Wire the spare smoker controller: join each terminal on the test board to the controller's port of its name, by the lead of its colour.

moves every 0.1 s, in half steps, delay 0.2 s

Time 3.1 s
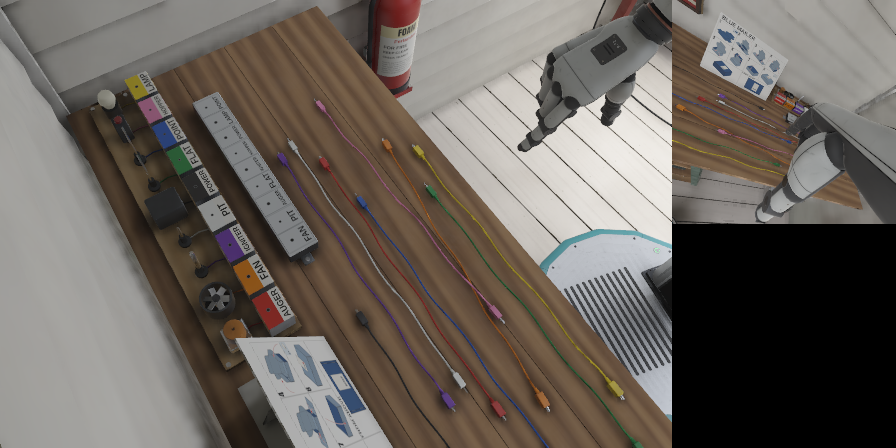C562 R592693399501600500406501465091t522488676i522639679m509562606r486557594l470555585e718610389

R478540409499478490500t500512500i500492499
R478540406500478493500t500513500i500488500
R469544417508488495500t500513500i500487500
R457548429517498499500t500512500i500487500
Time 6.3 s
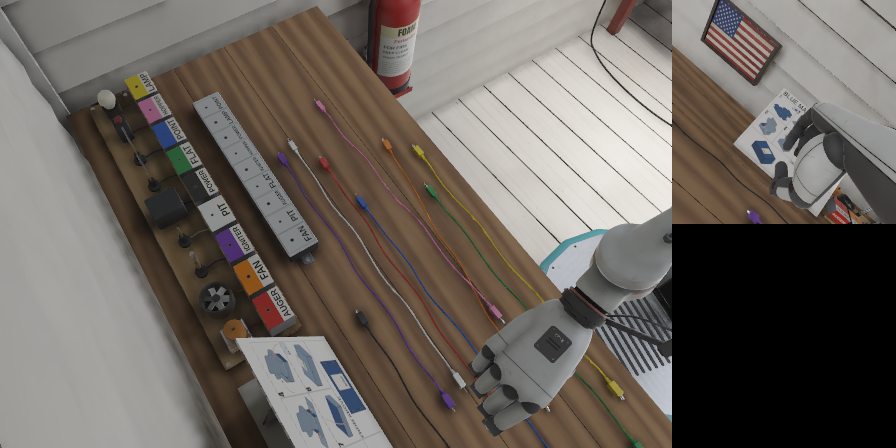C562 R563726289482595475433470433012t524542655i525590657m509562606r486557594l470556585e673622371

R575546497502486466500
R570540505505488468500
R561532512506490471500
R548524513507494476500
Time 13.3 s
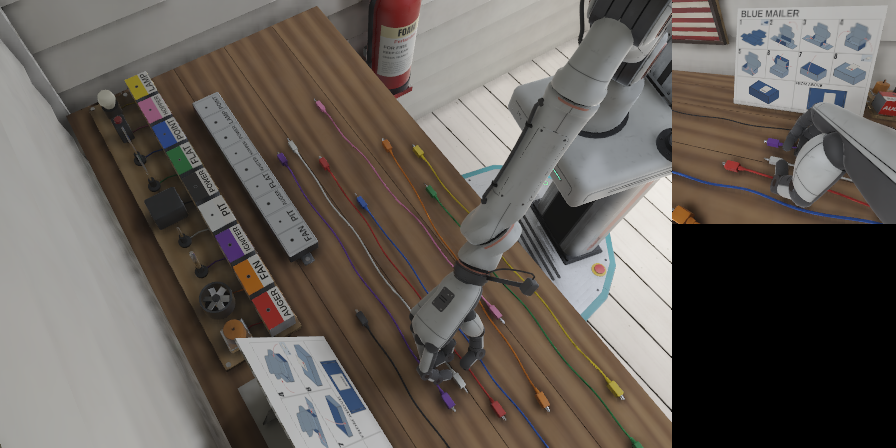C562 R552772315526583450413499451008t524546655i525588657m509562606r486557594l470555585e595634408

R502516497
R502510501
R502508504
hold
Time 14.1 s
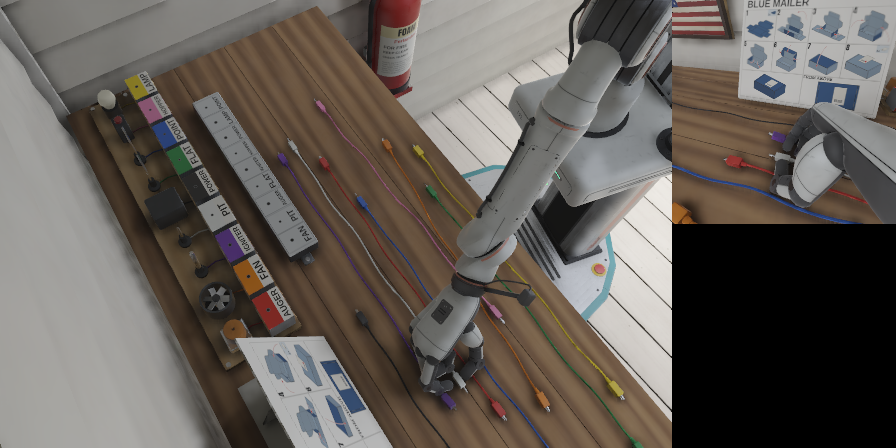C562 R553776313527583451414498450008t525546654i525588656m509562606r486557594l470555585e593637405

Rt499504500i500495500
hold
R502508504t499504500i500495500
Ri501495500
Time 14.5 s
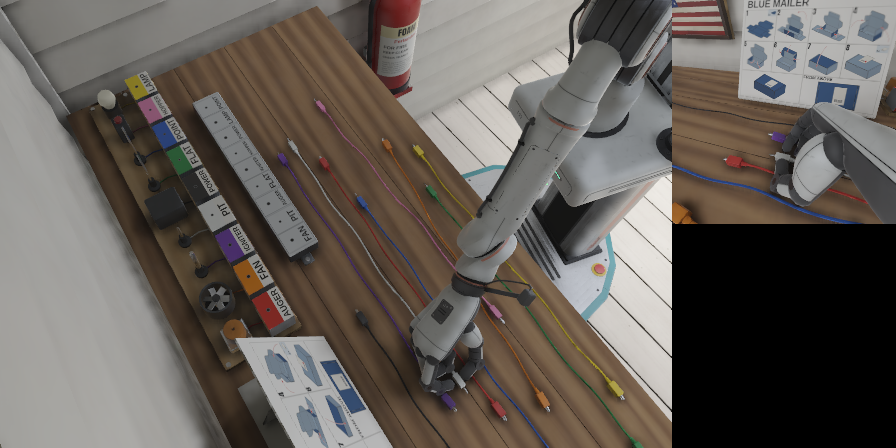C562 R553776313527583451414498450004t526548654i525584656m509562606r486557594l470555585e593637405

R502506504
Rt499503500i501495500
Rt499500500i500499500r500500499
Rt499503499i500497498m500500496r500501497l500501497
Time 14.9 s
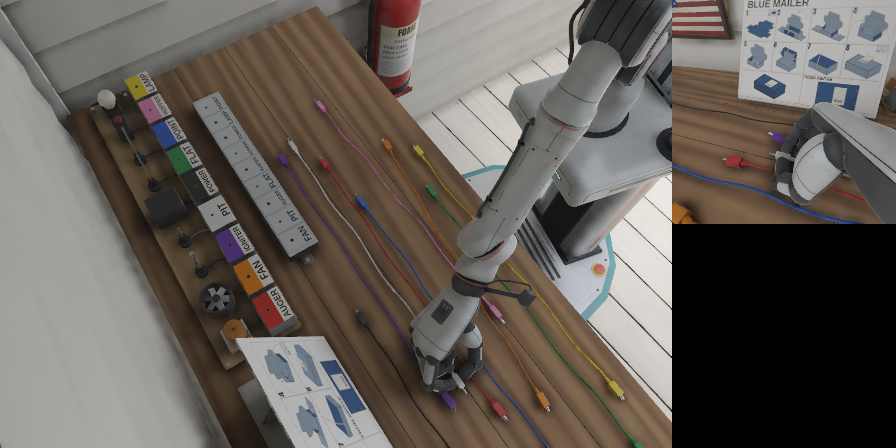C562 R553776313527583451414498450000t526550654i526580657m509562606r486557594l470555585e593637405

Rt499504499i500496498m500499495r500500496l501500496
Rr500500496l501501496
R502500504m500500495r500500496l501501496
R501492503m500500495r500500496
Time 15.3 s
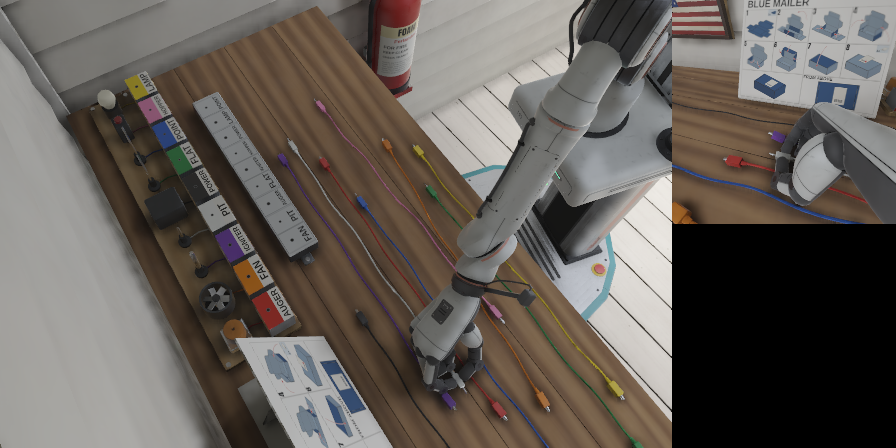C562 R553776313527583451414498450000t526550654i526579656m509561601r486557590l470556581e593637405

R501478503r500500496l500501497
R501466503m500500496r500501496l500501497
R501470503t500502499i501497499m500501497
R502480501m500501499r499502499
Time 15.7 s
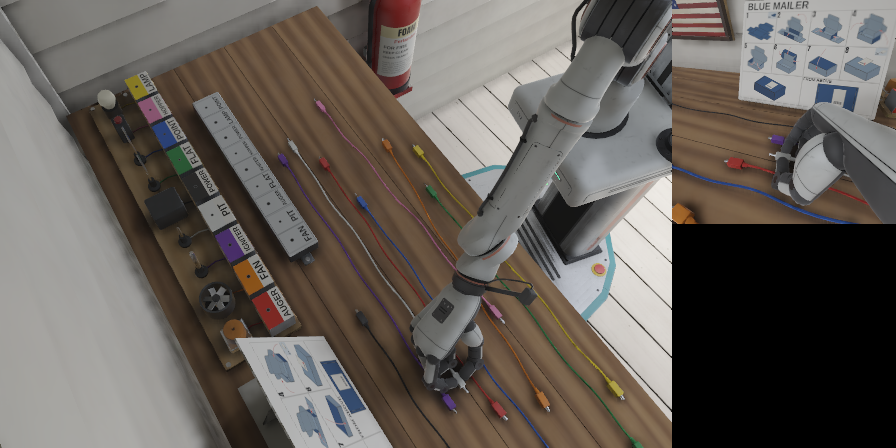C562 R553771313527583451413498450000t525550655i526580657m509561595r486558585l470558576e595634407

Rm500501501r499501501l500499501
Rm500500502
R501498503
hold
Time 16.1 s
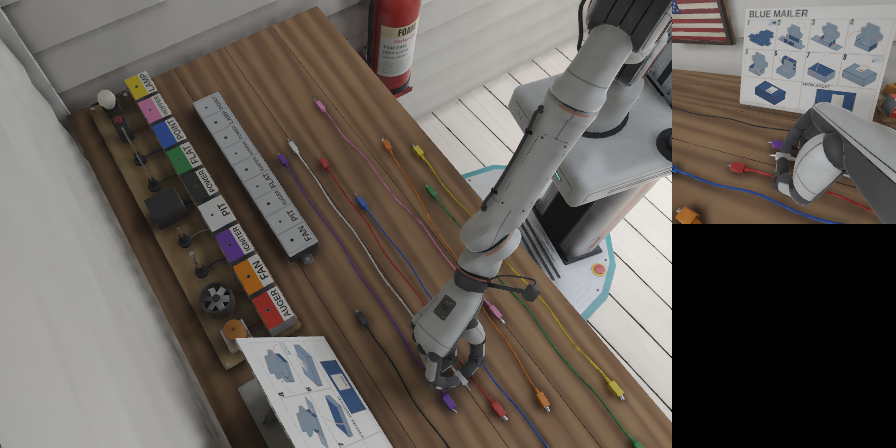C562 R553770313527583451414499450000t525550655i526580657m509562596r486559585l469557577e596633408

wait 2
R501486503499500502500t500505498i500495497m500500501r500500501l501500501
R497470505501500506500t501510496i501491495m500501500r500501500l501500500
R489444514506500513500t501513495i502488494m500501497r500501497l501501498
R481426523509502520500t502513494i503487493m500500496r500501496l501501497
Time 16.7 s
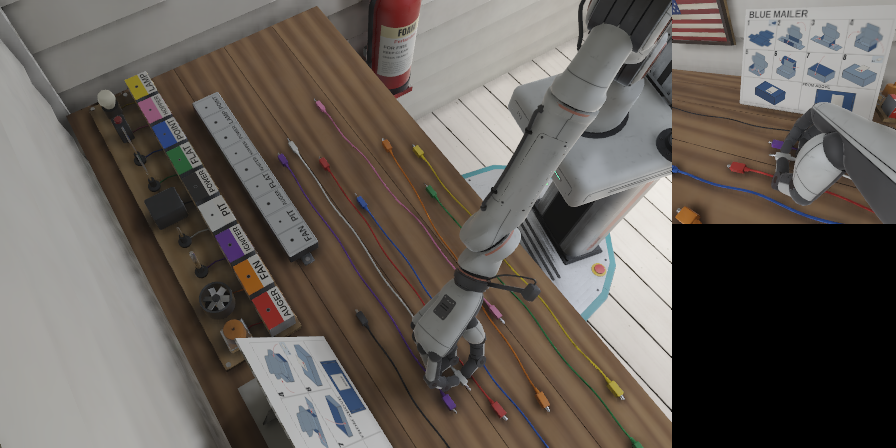C562 R552767314525583451414497450000t525551654i526579657m509562596r486559586l469557577e597631410

R469424535510502525500t502515493i503484492m500500496r500501496l500501497
R459434543514504527500t502518491i503482489m500501497r500501497l500501498
R448454550514506527500t503520490i504480488m500501497r499501497l500501498
R444472557515506528500t503523488i504478486m500501498r499501498
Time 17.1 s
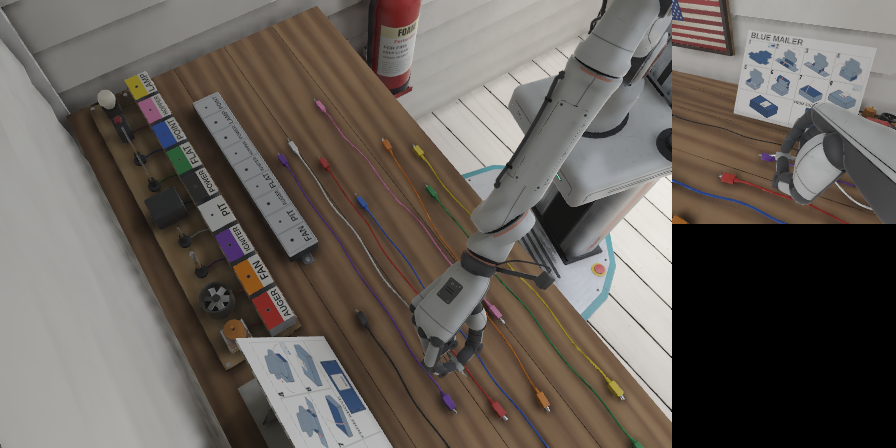C562 R546754320511589456414487451000t525552654i526579657m509563592r486560582l469558574e605622420

R438482563518506528500t503525486i503476483
R435490563520508529500t504525486r500501499
R431496566523510528500
R433498567524510526500
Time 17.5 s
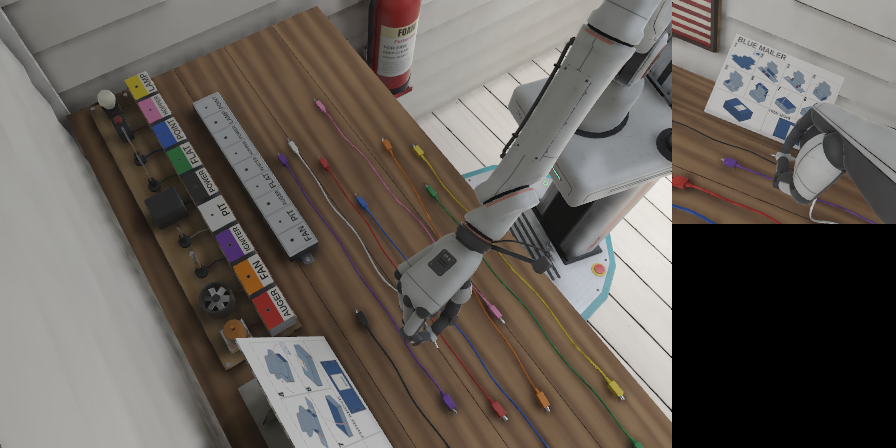C562 R532748332491594467416475453000t524552654i526579657m509564589r485560580l469559573e607619425

R431498566526512526500
R434500565526512526500
R432500564530512523500
R434500565531512522500
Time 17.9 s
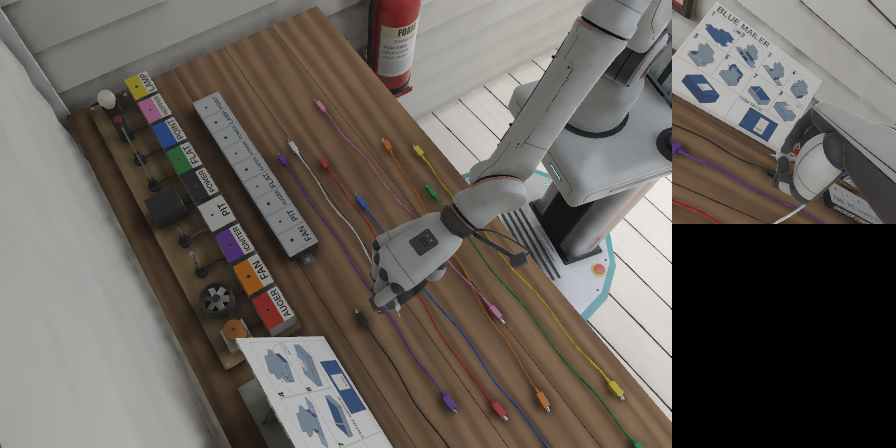C562 R516747347471595486417468454000t524552654i526579657m509564589r486561579l469559572e605620426

R435500563532512520500
R432498564533512518500
R434500562534512514500
R432500564535512512500
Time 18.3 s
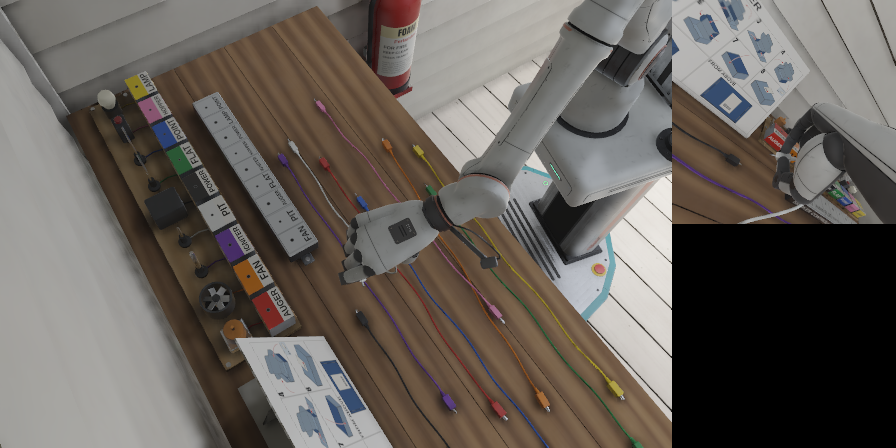C562 R499747363456589513419467453000t524552654i526579657m509564589r486561579l469559572e601622424

R434500562536510510500
R434498562537508509500
R434500562538508507500
R432502564536508506500
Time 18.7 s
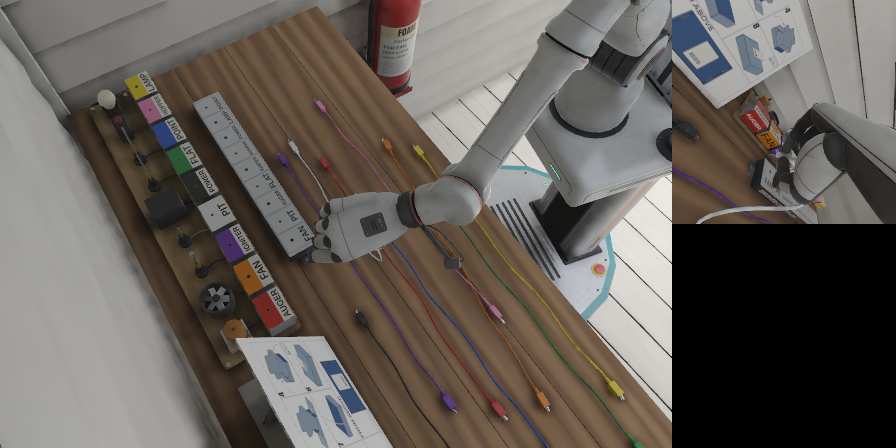C562 R486747376453581535417473451000t524552654i526579657m509564589r486561579l469559572e594627421

R434504562536506506500
R434510562536504503500
R445524551529502502500t504526485i506475483
R460536539522500502500
